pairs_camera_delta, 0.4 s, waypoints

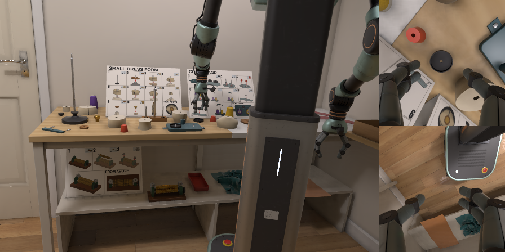R 567 113 1139, -6 96 27, -99 -10 13, 59, tips 0 -39 145, 12 38 146, -12 38 146. L 57 -93 1534, -6 96 26, -54 20 -82, 75, tips 0 47 146, 12 -45 147, -12 -46 147. Base. Camera 1151, 6 -96 -27

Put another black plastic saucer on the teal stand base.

R: position x=+0 y=+0 z=+0 grip=+1 thumb thumb_x=+0 thumb_y=+0 thumb_z=+0 index index_x=+0 index_y=+0 index_z=+0 middle middle_x=+0 middle_y=+0 middle_z=+0 | L: position x=-6 y=+52 z=+16 rotation rx=+0.4 ry=+0.0 rz=+0.1 grip=+1 thumb thumb_x=+0 thumb_y=+0 thumb_z=+0 index index_x=+0 index_y=-1 index_z=+0 middle middle_x=+0 middle_y=+0 middle_z=+0 | base forward=+0 left=+0 turn_left=+0.0
